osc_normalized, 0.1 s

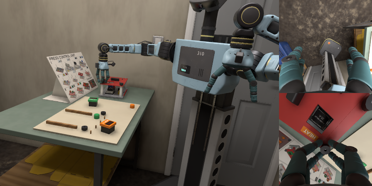R 290 -599 911, 0 1 -100, -1 100 1, 12, tips 19 -14 131, 19 14 131, -19 15 131, -19 -15 131. L 301 300 1091, 0 0 -100, 48 -88 0, 112, tips 19 66 131, 19 -66 131, -19 -66 131, -19 66 131. Base. Camera 894 606 1237, -59 -76 -28, -80 59 9

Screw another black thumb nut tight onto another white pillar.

[0.000, 0.000, 0.000, 0.001, 0.002, 0.349, 0.78, 0.000, 0.000, 0.000, 0.000, 0.000, 0.000, 0.000, 0.000, 0.000, 0.000, 0.000, 0.000, 0.000, 0.000, 0.000, 0.000, 0.000, 0.000, -1.00, 0.000, 0.000, 0.000, 0.000, 0.000, 0.000, 0.000, 0.000, 0.000, 0.000, 0.000, 0.000, 0.000, 0.000, 0.000]
